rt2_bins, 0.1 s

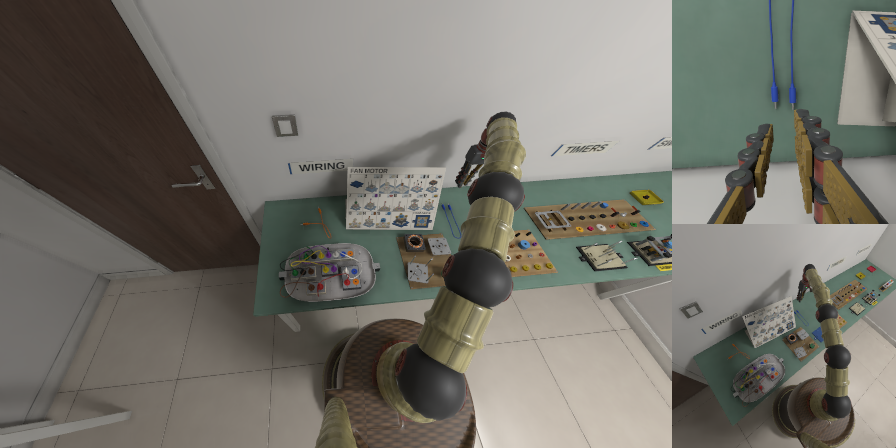R 756 -411 191, -1 1 -100, -5 100 1, 20. Base. Camera 53 182 929, 55 -1 -83, -3 -100 0

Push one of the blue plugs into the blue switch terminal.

0 127 128 127 128 128 128 216 128 128 128
